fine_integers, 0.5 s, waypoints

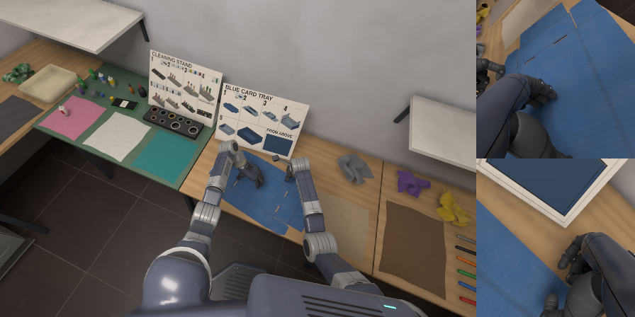R 633 -64 19, -20 4 -98, 96 -18 -21, 21, tips 16 22 106, 17 72 107, 6 44 74, -10 40 66, -22 39 60. L 549 120 20, 0 0 -100, 19 98 0, 91, tips 15 6 124, 21 -99 125, 4 -100 125, -12 -100 121, -28 -100 104. Base. Camera 96 121 1004, 50 7 -86, 21 -98 5
63337,-6402,1920,-22898,-18988,1980,2108,1640,2179,10589,1662,7209,10746,629,4365,7411,-979,4010,6590,-2163,3931,5953,54913,11998,1990,2938,31262,-74,9081,1532,635,12426,2091,-9928,12523,409,-9963,12513,-1231,-10036,12150,-2818,-10033,10448,0,0,0

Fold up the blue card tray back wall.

63440,-6425,1120,-22910,-19000,1955,2121,1636,2159,10593,1626,7219,10747,630,4366,7422,-980,4011,6600,-2145,3932,5960,54827,11955,1537,2946,31257,-75,9114,1525,648,12422,2094,-9934,12520,406,-10015,12516,-1237,-10098,12157,-2817,-10058,10483,0,0,0
